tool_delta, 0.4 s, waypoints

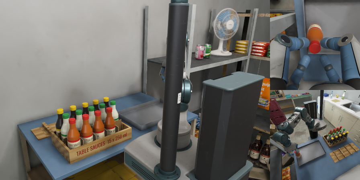R 236 412 1413, 0 100 0, -100 0 9, 39, tips 0 -29 158, 29 0 157, 0 29 157, -29 0 157. Base. Camera 613, 0 32 95, 100 -1 0

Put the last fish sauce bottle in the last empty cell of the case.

R500500533500499500481t500507500i489500500m500489500r511500500 B500500500
